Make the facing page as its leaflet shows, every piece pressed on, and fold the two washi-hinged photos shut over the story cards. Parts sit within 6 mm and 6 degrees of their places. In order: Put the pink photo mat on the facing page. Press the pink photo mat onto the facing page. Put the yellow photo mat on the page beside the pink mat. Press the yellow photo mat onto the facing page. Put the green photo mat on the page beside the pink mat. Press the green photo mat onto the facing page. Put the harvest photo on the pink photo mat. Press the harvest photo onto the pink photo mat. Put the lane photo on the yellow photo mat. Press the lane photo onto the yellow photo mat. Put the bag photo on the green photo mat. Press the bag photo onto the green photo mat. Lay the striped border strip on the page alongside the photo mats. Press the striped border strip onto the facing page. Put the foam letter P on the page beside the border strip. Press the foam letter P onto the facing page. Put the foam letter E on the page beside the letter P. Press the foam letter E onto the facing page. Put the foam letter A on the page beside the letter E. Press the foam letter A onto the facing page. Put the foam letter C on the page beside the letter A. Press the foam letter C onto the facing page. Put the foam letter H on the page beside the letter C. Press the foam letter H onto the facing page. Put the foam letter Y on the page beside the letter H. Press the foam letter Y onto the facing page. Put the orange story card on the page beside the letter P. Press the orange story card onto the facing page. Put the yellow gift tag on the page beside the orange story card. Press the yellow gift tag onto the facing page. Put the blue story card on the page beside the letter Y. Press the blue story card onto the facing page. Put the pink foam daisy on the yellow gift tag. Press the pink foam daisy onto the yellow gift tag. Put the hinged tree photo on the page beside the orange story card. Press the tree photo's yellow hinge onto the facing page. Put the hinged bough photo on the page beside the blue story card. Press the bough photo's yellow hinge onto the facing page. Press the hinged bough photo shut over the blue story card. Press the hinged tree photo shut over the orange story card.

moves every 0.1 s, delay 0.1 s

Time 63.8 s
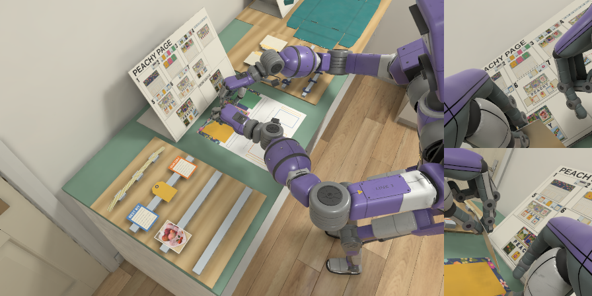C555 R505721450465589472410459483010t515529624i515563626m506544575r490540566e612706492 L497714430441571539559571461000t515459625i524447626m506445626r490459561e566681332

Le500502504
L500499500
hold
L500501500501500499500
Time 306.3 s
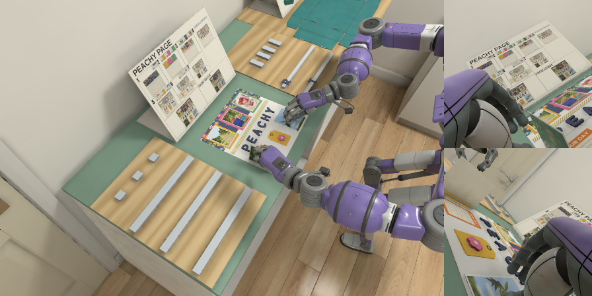C555 R565730444448585501418450471021t515529625i524565626m506564625r490541566e645693518 L534716388471583548560555442020t515471624i524436625m506436625r490460566e623670315

R500504499 L505508508
L507506513
R500497500t501498500 L509504516
R500489501m500501500 L509503517
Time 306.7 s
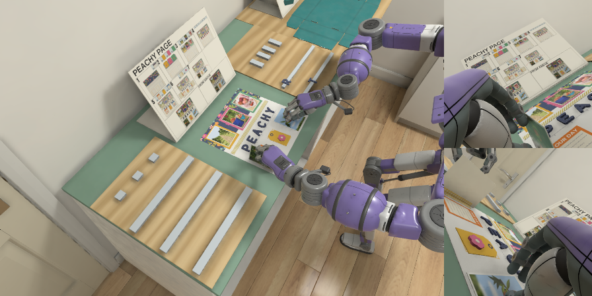C555 R565731444448585501418450472019t514531624i524565626m506564625r490541566e645693518 L536719391471583548560555441020t515471624i524436625m506436625r490460566e623671315

R501480505t501493500i500505500m500505500 L509505516
R504476511t500495500 L509508516
R507473523e512479521 L509515516e498512502
R511473534e520476528 L508519514e498517503
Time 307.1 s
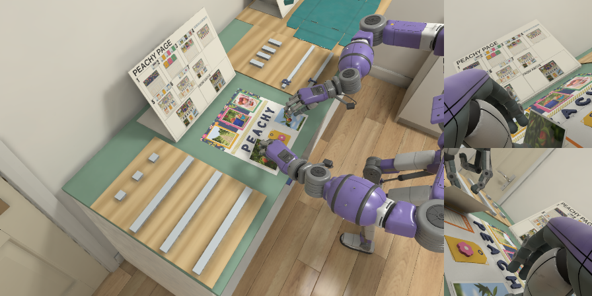C555 R566724446448585501418450472028t515525624i524568626m506568625r490541566e646689520 L540722398470583548560555442020t515471624i524436625m506436625r490460566e622673316

R513474540e528476532 L505520511
R514476543e533478532 L500514509
R513480539e532480527 L498510505
R511485533e529486521 L499511502
